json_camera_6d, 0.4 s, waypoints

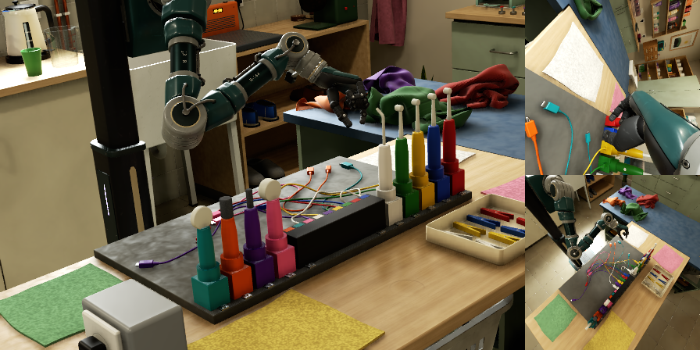R 217 -128 1937, 29 93 -22, 93 -22 29, 9, tips 15 30 124, 15 64 125, 6 44 74, -10 40 66, -21 39 60. Base. Camera 710, -8 -94 -34
{"arm": {"position": [0.217, -0.128, 1.937], "rotation": [-0.217, 0.288, 0.933, 0.933, -0.220, 0.285], "gripper": 0.009, "thumb": [0.015, 0.030, 0.124], "index": [0.015, 0.064, 0.125], "middle": [0.006, 0.044, 0.074], "ring": [-0.010, 0.040, 0.066], "little": [-0.021, 0.039, 0.060]}, "base": [0.000, 0.000, 0.000]}

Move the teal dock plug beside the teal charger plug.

{"arm": {"position": [0.234, -0.118, 1.900], "rotation": [0.022, 0.259, 0.966, 0.994, -0.109, 0.007], "gripper": 0.010, "thumb": [0.015, 0.029, 0.124], "index": [0.015, 0.065, 0.125], "middle": [0.006, 0.044, 0.075], "ring": [-0.010, 0.040, 0.067], "little": [-0.021, 0.039, 0.060]}, "base": [0.000, 0.000, 0.000]}
